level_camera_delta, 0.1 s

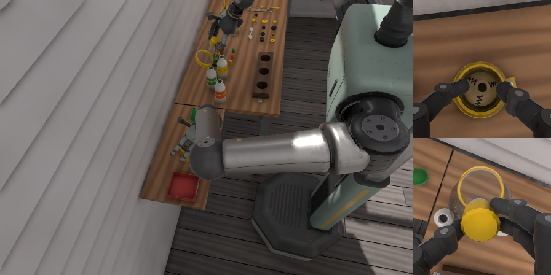R -15 712 958, -47 87 16, -16 -26 95, 29, tips 0 -25 144, 23 17 146, 0 22 146, -23 80 145. L -164 944 606, -52 82 24, 42 1 91, 28, tips 0 24 145, 23 -103 129, 0 -22 147, -23 -103 129. Base. Camera 1044, -7 84 54, 100 8 0

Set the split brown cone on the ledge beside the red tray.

R500500500500500500485t500525490i500480492m500481493r500500500 L500501500500500500497t500499500i500501500m500502500r500501500 B500500500
